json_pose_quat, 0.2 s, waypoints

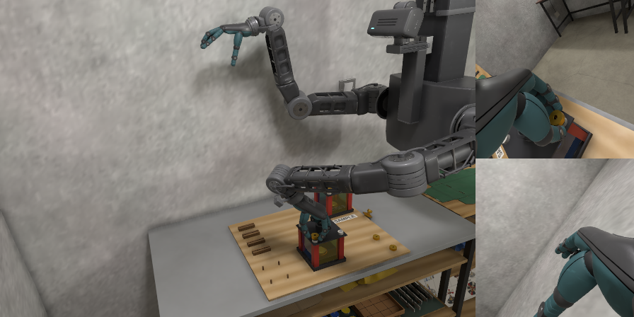R 666 -286 709, 59 -6 -81, 80 -7 59, 96, tips 15 -12 123, 21 106 124, 4 106 125, -13 107 122. L 514 76 145, 0 0 -100, 85 -52 0, 23, tips 15 -27 124, 24 -65 126, 6 -65 126, -10 -43 56. Base. Camera 970 881 830, -25 -88 -39, -94 31 -10
{"right": {"position": [0.666, -0.286, 0.709], "rotation": [0.232, 0.699, 0.643, 0.209], "gripper": 0.096, "thumb": [0.015, -0.012, 0.123], "index": [0.021, 0.106, 0.124], "middle": [0.004, 0.106, 0.125], "ring": [-0.013, 0.107, 0.122]}, "left": {"position": [0.514, 0.076, 0.145], "rotation": [0.001, 0.872, 0.489, 0.001], "gripper": 0.023, "thumb": [0.015, -0.027, 0.124], "index": [0.024, -0.065, 0.126], "middle": [0.006, -0.065, 0.126], "ring": [-0.010, -0.043, 0.056]}, "base": [0.000, 0.000, 0.000]}

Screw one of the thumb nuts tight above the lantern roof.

{"left": {"rotation": [0.001, 0.751, 0.660, 0.001], "gripper": 0.035, "thumb": [0.015, -0.022, 0.124], "index": [0.024, -0.072, 0.125], "middle": [0.006, -0.071, 0.125], "ring": [-0.010, -0.041, 0.061]}}
